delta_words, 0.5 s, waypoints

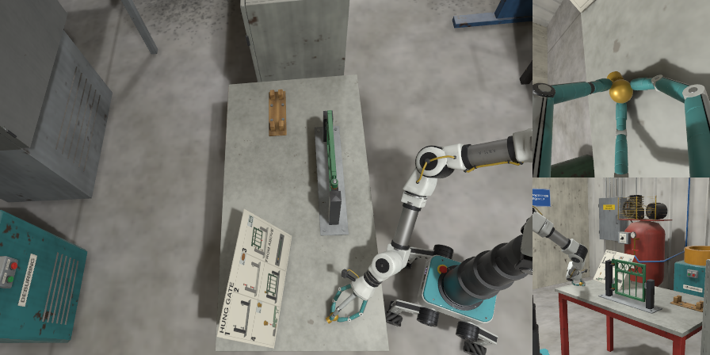R 55 1529 146, -60 64 -49, 52 77 37, 27, tips 0 -20 199, 17 10 199, -17 10 199. Base. Camera 1554, -11 90 42, 99 13 0

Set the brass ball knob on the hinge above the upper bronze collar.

R right 1 up 90 away 70 tipnear 1 cw 11 tipright 15 close 15t500515495i480488492m520488492 B500500500
